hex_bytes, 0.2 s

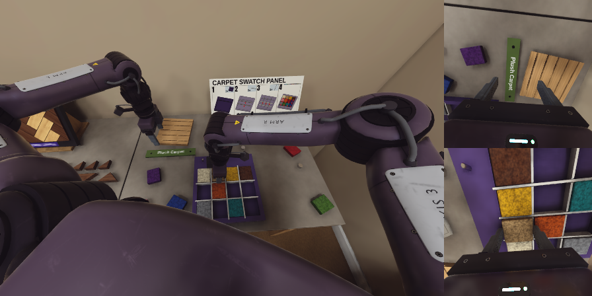R -14 566 273, -4 100 3, 6 3 -100, 64. L -278 494 421, 0 100 0, -7 0 100, 85. Base. Head 22 55. Camera 1436, 0 82 58, 100 0 0

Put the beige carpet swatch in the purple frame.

7F27F582379F8587FB8818048018028008008003B4800800800800800
